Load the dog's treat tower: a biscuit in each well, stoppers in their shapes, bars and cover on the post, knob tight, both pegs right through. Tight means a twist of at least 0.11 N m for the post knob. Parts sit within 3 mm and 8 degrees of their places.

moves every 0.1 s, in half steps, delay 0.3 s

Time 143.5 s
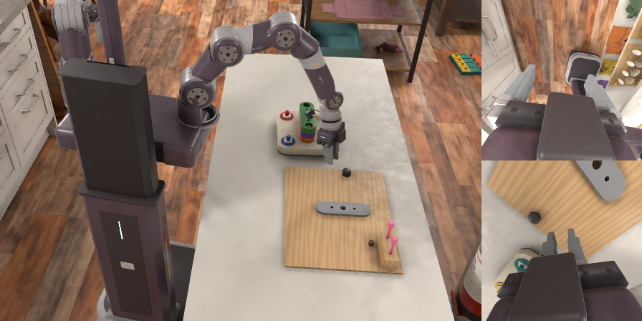C540 R578779580513599490437501422024e530666587 L358735707500600500597501477094e369646647

R530516383498480498500
R532514383498480498500
R530514385498482498500
R530514385498484498500
R529514391498486498500
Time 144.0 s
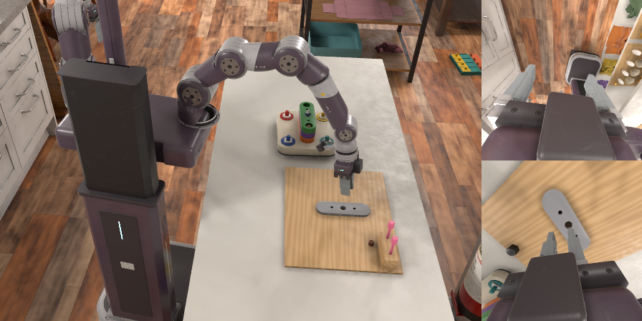C540 R586784548516599493454501411024e534674567 L358735707500600500597501477094e369646647

R522512410498490498500
R515508435
R508502467496498497500
R503498490
hold
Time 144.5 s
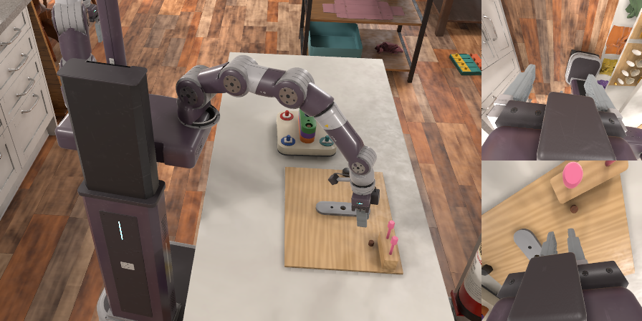C540 R594788520517598495465501406024e535689550 L358735707500600501597501477094e369646647

hold
R500498500500500500500
hold
R504512488
R514536470
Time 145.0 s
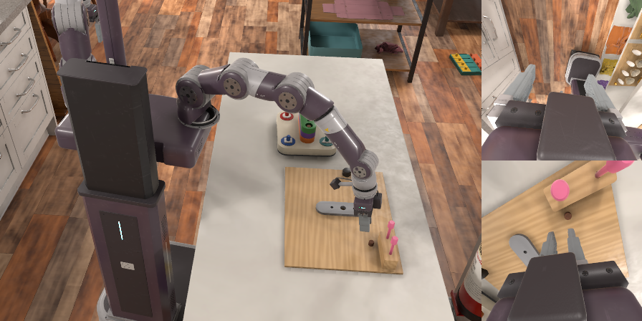C540 R594788517518598494466500406024e535691548 L358735707499600501597501477094e369646647

R514546468500500502500
R508542483
R503530496
R498518500500500498500
R498506500
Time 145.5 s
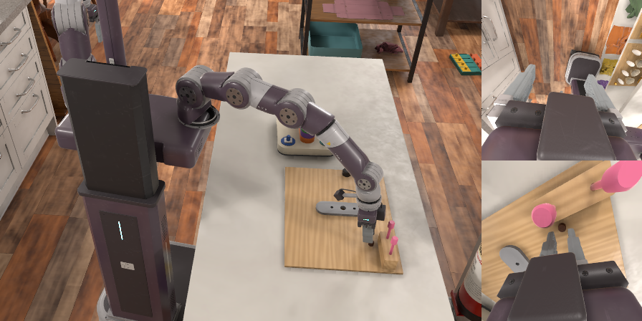C540 R597797512516599494466500406024e537705545 L358735707499600501597501477094e369646647

hold
hold
R500498502500500500489
hold
R498498500
hold
